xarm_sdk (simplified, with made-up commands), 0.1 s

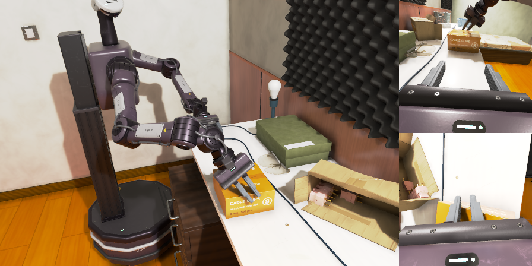R 352 -827 829, 45 -43 -78, -88 -9 -46, 16. L 385 -386 828, -8 -99 -7, -100 8 0, 75. Camera 24 -1442 1388, 25 86 -45, 95 -31 -7
right.set_servo_cartesian([352.0, -826.9, 829.2, -149.7, -25.1, -97.8])
right.set_gripper_position(125)
left.set_servo_cartesian([384.6, -385.7, 827.5, 176.5, -85.9, -91.3])
left.set_gripper_position(580)

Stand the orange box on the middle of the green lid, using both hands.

right.set_servo_cartesian([356.2, -790.3, 824.1, -147.8, -20.9, -96.5])
right.set_gripper_position(127)
left.set_servo_cartesian([384.6, -385.9, 827.5, 176.5, -85.9, -91.2])
